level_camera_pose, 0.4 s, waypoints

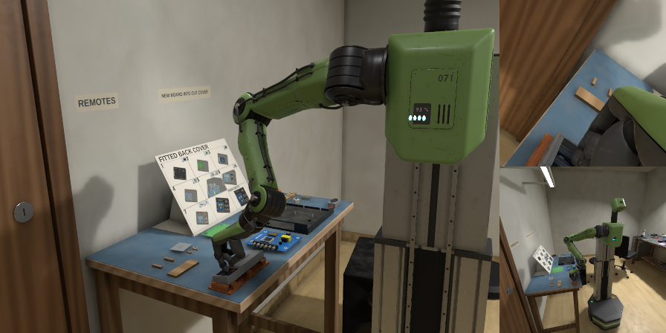R -77 493 999, -6 100 1, -87 -6 48, 0, tips 21 44 80, 18 43 121, 6 43 75, -10 41 66. Base. Camera 534, -1 22 98, 100 3 0
R481623500494600501413494548000t500500500i500500500m500500500r500500500 B500500500

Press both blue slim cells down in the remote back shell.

R480624500494600501413494548000i498510504r500499500
